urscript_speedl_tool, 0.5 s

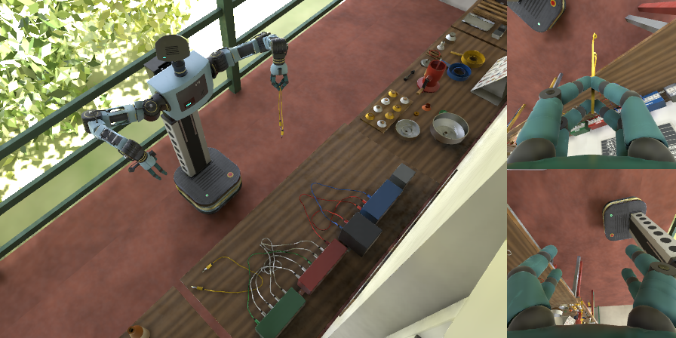R -538 1457 929, 22 96 16, -58 0 81, 89, tips 19 -52 131, 19 52 131, -19 52 131, -19 -52 131. L 72 1347 1342, 2 97 -24, 100 0 10, 0, tips 19 4 130, 19 -6 131, -19 -3 130, -19 7 130. Base. Camera 2594, -4 85 53, 100 5 0

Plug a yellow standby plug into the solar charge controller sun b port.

speedl(in_tool([0.000, 0.000, 0.000, 0.00, 0.00, 0.00]), a=5) # right
rq_move(52) # right
set_thumb([0.000, 0.000, 0.000]) # right
set_index([0.000, 0.000, 0.000]) # right
set_middle([0.000, 0.000, 0.000]) # right
set_ring([0.000, 0.000, 0.000]) # right
speedl(in_tool([0.000, 0.000, 0.000, 0.00, 0.00, 0.00]), a=5) # left
rq_move(255) # left
set_thumb([0.000, 0.000, 0.000]) # left
set_index([0.000, 0.000, 0.000]) # left
set_middle([0.000, 0.000, 0.000]) # left
set_ring([0.000, 0.000, 0.000]) # left
set_base([0.000, 0.000, 0.000])
